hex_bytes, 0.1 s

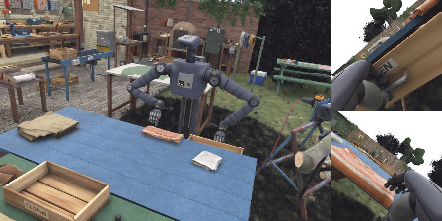R -8 801 1682, -11 75 -66, -12 -66 -74, 65, tips 15 7 125, 21 87 126, 4 87 125, -12 87 122, -27 87 110. L 452 915 1608, -23 81 -55, 32 59 74, 0, tips 15 -37 123, 20 -52 124, 5 -51 125, -13 -53 122, -28 -52 109. Base. Camera 1621, 3 38 93, 100 -9 0

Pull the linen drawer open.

8008008008008008005198008008008008008008008008008008008008008008008008597BF800800800FFF800800800800800800800800800800800800800800800800800800
